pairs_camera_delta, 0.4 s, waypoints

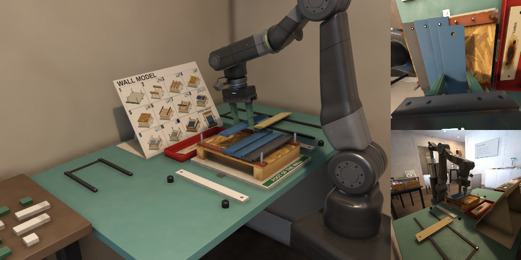R 164 -27 1228, 19 96 23, -70 -4 72, 51. Base. Camera 534, -5 -93 -36

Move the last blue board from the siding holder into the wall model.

position x=-20 y=+30 z=-12 rotation rx=-0.3 ry=-0.1 rz=+0.3 grip=-11 | base forward=+0 left=+0 turn_left=+0.0
